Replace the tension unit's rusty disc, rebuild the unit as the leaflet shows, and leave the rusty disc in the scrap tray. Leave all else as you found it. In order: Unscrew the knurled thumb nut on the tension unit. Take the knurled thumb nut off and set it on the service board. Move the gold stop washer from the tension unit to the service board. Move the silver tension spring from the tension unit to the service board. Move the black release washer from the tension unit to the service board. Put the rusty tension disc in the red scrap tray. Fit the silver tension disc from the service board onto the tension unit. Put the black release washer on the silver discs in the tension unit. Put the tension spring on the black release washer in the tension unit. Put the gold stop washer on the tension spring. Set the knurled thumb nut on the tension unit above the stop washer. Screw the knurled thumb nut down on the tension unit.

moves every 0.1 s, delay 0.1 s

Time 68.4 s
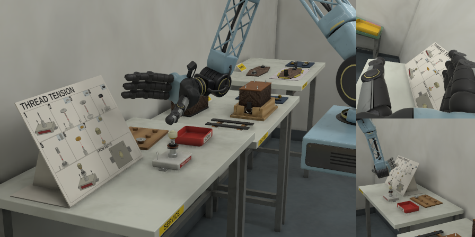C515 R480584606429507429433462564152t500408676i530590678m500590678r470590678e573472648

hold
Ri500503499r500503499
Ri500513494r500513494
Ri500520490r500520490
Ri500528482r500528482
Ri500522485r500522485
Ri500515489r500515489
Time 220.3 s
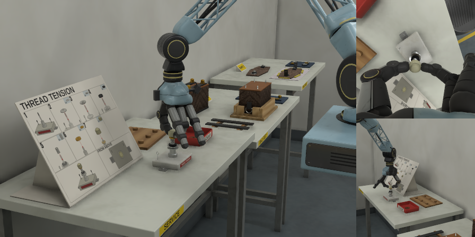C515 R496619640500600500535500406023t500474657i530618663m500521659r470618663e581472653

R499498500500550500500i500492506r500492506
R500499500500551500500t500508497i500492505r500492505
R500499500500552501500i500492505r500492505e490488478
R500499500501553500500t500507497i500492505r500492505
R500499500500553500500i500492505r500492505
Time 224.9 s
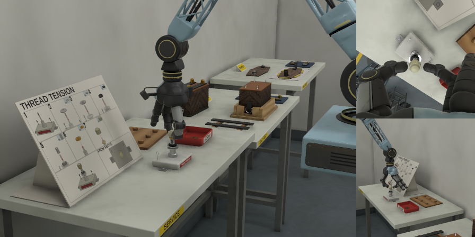C515 R496620641500600501461500592036t500469658i530621661m500528660r470624657e561459613

R500500500499446499500
R500499500500446499500i500504496e512504524
R500499499500445500500
R500500499499445500500i500505496
R500501500499445499500i500505496
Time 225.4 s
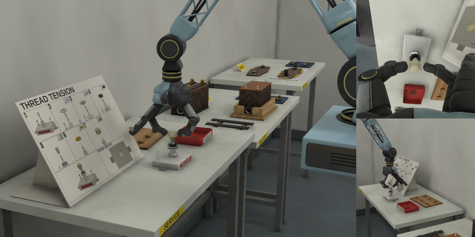C515 R496619640500600500400500509035t500469658i530622660m500528660r470625657e568461627

R500500499499446499500
R500500499500446500500i500501499
R501500500499447500500
R501500500499448499500
R500500500500448499500e512511526
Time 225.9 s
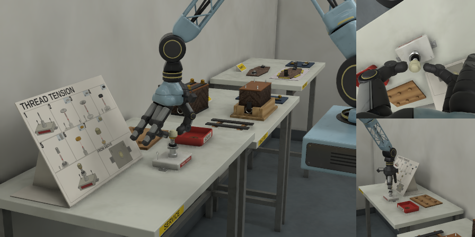C515 R496619640500600500435500424035t500469658i530623658m500528660r470625657e574465638

R500500499500448500500
R501500500499448500500
R501501500499449499500
R501501500500449499500
R500501500500450500500
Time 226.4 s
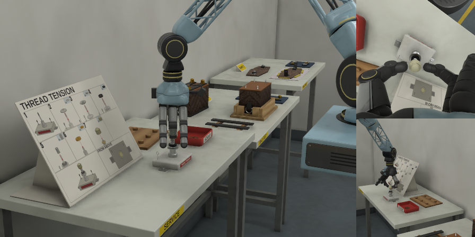C515 R496619640500600500521500402035t500469658i530623658m500528660r470625657e579471651

R500500500499450500500i500502498e513517526
R501500501499454499500
R500500501500463500500
R499500500500475500500
R500500499500488500500
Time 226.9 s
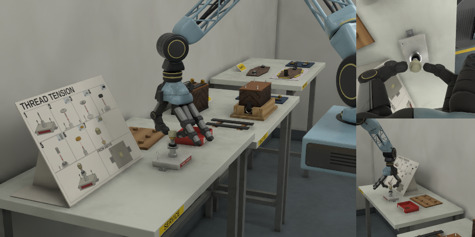C515 R496619640500600500580500440035t500469658i530623659m500528660r470625657e584478661

hold
hold
Rt500501500i500502498m500499500
R501500500500501500500t500505500m500496500
Rm500495500
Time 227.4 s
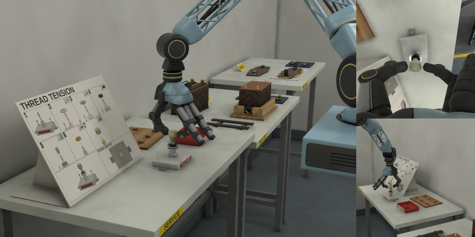C515 R496619640500600500582500443033t500470658i530622659m500527660r470625657e584478661

R500500500500501500500m500495500
Rt500498500m500495500
R500501500500503500500t500498500m500495500
R501500499500509500500t500500499i500502498m500498499
R500500500500517500500t500504498i500499500m500495497r500497502
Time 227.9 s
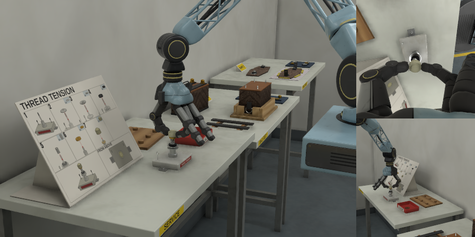C515 R496619640500600500580500440027t500472658i530622659m500522660r470625657e584478661

R499500500500531500500t500507497i500496504m500491495r500493506e494491488
R499500500500543500500i500493506m500490495r500492506
R499499499500549501500t500507498i500493505m500489496r500492506
R499498499501550501500i500493505r500492506
R500499500501550500500i500493505r500492505
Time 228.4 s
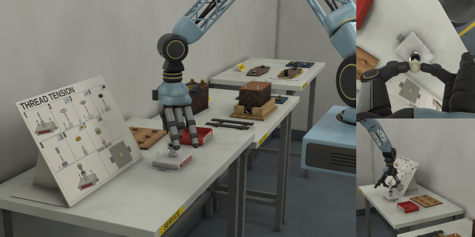C515 R496619640499600500518500402023t500474657i530612667m500520659r470614665e580471650

R500499500500551500500i500493505r500492505
R500499500500552500500i500494504r500492505e490489478
R500499500500553500500i500498501r500492505
R500500500501552500500i500501499m500489495r500492505
R500499500501552501500i500499500r500492504
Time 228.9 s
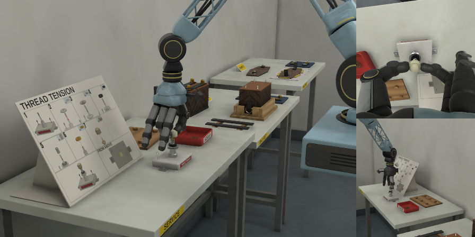C515 R496620640500600499440500420023t500474658i530606672m500520660r470603672e575466641

R500500500501553501500i500497502
R500500501500554500500
R500500500500554500500i500496502r500497501
R501500500500555500500i500499500
R501499500501555500500e490495480
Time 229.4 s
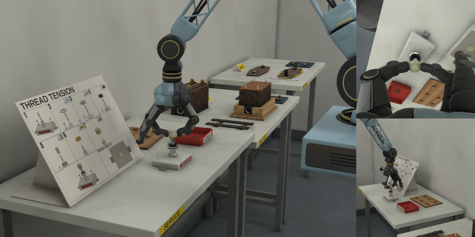C515 R496620640500600500401500513023t500474658i530602674m500520660r470595676e568461626

R501500500501555500500i500498501
R501500500501555501500i500496502
R501500500500555501500
R501500500500555500500
R501500500500554500500i500497501
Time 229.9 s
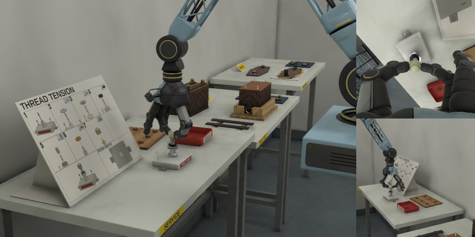C515 R496620641500600500455500589023t500474658i530599675m500520660r470595676e563460616

R501500499501554500500
R501500499501555500500
R500500499500555500500i500498501
R500500499500555501500
R500500499501555500500
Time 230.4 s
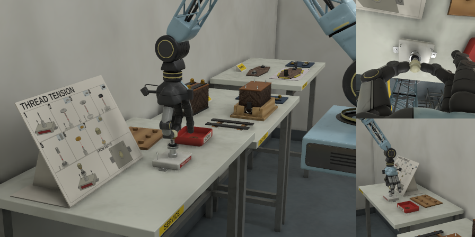C515 R496620641500600499549501587023t500474658i530595676m500520660r470595676e557459605

R500500499501555500500
R500500499500550500500
R500500499500539500500e494502487
R500500499500526500500
R499500500501512500500
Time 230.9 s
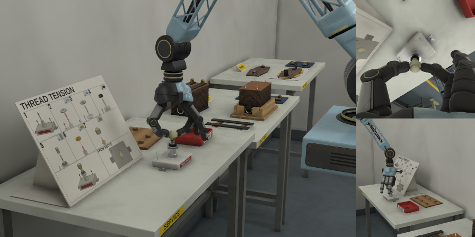C515 R497620641500600500596500528023t500475657i530595676m500521660r470595676e553460596

hold
R499500500500500500500
hold
hold
Rt500505498m500490496
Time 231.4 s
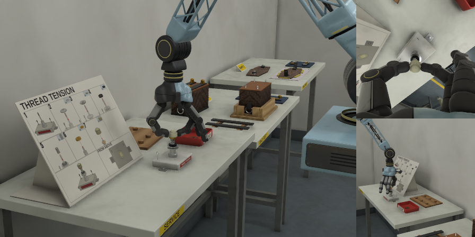C515 R497620641500600500597500525023t500475657i530595676m500521660r470595676e553460596

R500500499500498500500t500502499m500496498
Rt500499500m500499500
R500500500500497499500m500501500
R500500500500491499500t500499500
R500500500500482500500t500499500m500501500
R500500500500467500500t500497500m500501500
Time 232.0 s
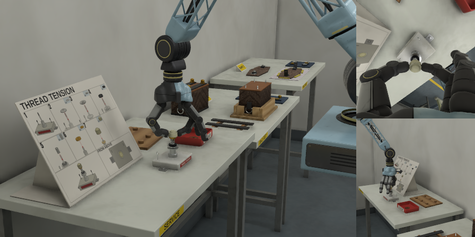C515 R496620641500600500595500530026t500473658i530595676m500523660r470595676e553460596

R500500501500454500500t500494501i500507497m500506500r500507497
R500500501500446500500t500494500i500517491m500506499r500518490
R500500501500445500500t500498500i500517490r500520489
R500500500500445500500i500515490m500501500r500518488
R499500500499445499500i500512491r500514490e511500525
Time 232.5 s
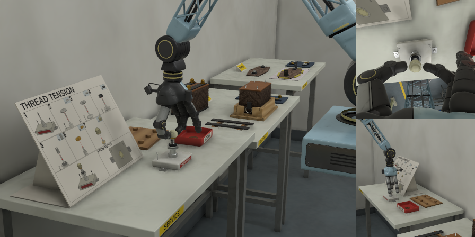C515 R496620641500600501538500593037t500468658i530610668m500529660r470613667e558459606

R500500500499445499500i500512491r500509492
R500500501499445500500i500509493r500506495
R500500500500445500500r500503497
R500499500500445500500i500502498
R500499499500445499500
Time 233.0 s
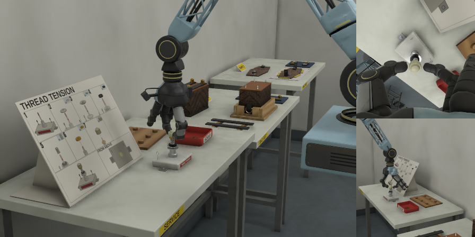C515 R496620641500600501444500583036t500469658i530624657m500528660r470624657e564460617

R500500500499446499500i500501499e512504525
R499500499499446499500i500503497
R500500500499445500500
R500500499499445500500i500503497
R501500499499445500500i500503497
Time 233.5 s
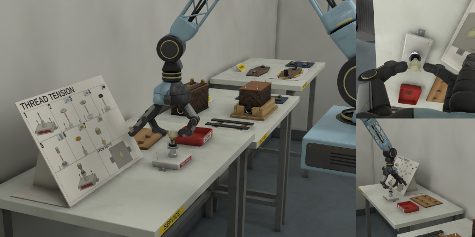C515 R496620640500600500400500499036t500469658i530623659m500528660r470624657e569462629

R500500500500446499500
R500500500500447499500e512509525
R500500499500448500500
R501500500499448500500
R501500500499448499500
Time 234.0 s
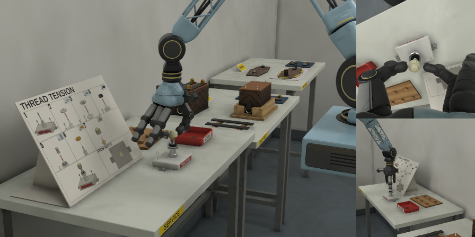C515 R496619640500600500435500424036t500469658i530622659m500528660r470624657e574465639

R500501500500448499500
R500501500500449500500e512514527
R501500500499450500500
R501500500499450499500
R500501500499450499500
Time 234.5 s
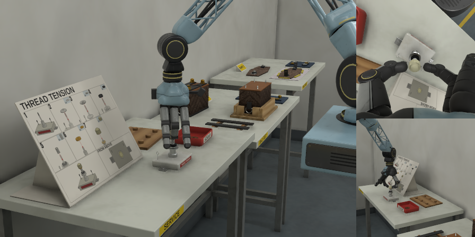C515 R496619640500600500521500402036t500469658i530622659m500528660r470624657e580472652

R500501500500454500500
R501500501500463500500
R501500500500475500500
R500500500500488500500
hold
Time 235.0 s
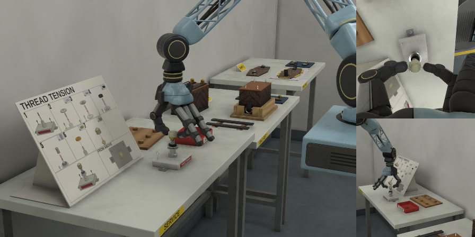C515 R496619640500600500581500442036t500469658i530622659m500528660r470624657e584478661

R500500500
hold
Rt500501500i500502498m500499500
Rt500505500m500495500
hold
R500500500500501499500i500503497m500495500
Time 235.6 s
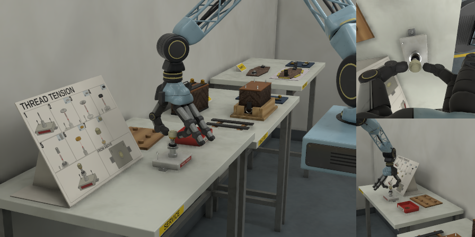C515 R496619640500600500582500442030t500472658i530621660m500525660r470624657e584478661

Rt500503500m500495500
R500500500500501500500t500498500m500495500
Rt500499499m500499499
R500500500500507500500t500502498i500502498m500495497r500497503
R500500500500515500500t500506497i500498502m500491495r500494505e498497496
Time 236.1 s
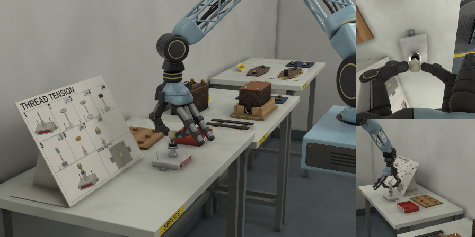C515 R496619640500600500579500439026t500472657i530620661m500522660r470624657e584478661

R499500499500528500500t500507498i500494505m500490495r500493506
R500499499500541501500t500507498i500492506m500489495r500492506
R499499499501548501500i500492506r500492506
R500499500501550500500i500494504m500489496r500492506
R500499500500551500500i500494504r500492505
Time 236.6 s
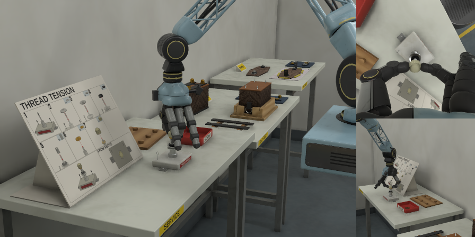C515 R496620640500600500531500405023t500474657i530612668m500520659r470614665e581473654

R499499500500552501500r500492505
R500499500501552501500i500495503r500492505e490488477
R500500500501552500500m500489495r500492505
R500500500500552500500i500497502r500492505
R500499500500552500500i500497502r500493503
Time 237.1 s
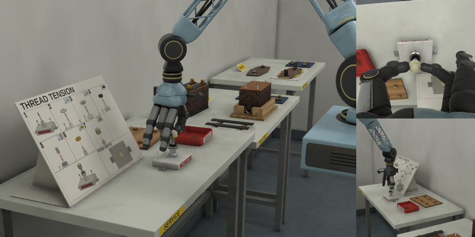C515 R496620640500600500435500424023t500474657i530605672m500520660r470601674e574466639

R500499500500552501500
R500500500501553501500t500507497i500499500r500497501
R500499500501555500500r500498501
R501500500500555500500
R501500500500555500500i500497501
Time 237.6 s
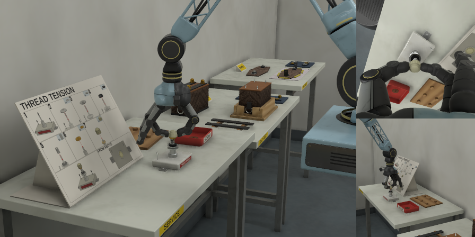C515 R496620640500600500400500499023t500474657i530603673m500520660r470596676e569462629

R501499500501555501500i500495502
R500500500501555500500
R501500500500555500500i500495502
R501500500500555500500e491498481
R501500500501555500500
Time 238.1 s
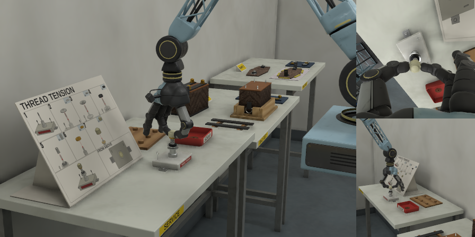C515 R496620641500600500452500588023t500474657i530596675m500520660r470595676e563460616

R500500499501555500500
R500500499500555501500
R500500499500554501500
R500500500500554500500
R500500499500555500500
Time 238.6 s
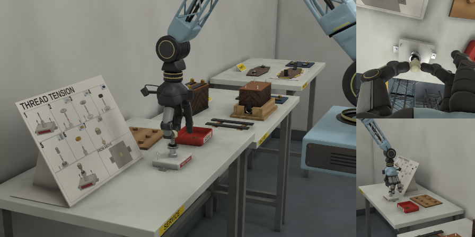C515 R496620641500600500545500589023t500475657i530595676m500521660r470595676e557460605

R500500499501555500500
R500500499501552500500
R499500499500542500500
R499500500500529500500e495501492
R500500500500514500500
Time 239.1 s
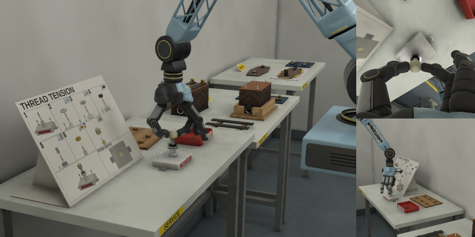C515 R497621641500600500594500533023t500475657i530595676m500521660r470595676e553460597

hold
R500500500500500500500
hold
Rt500505498
Rt500503499m500494498
Rt500499500m500499500
R499500500500499500500m500501500
Rt500499500
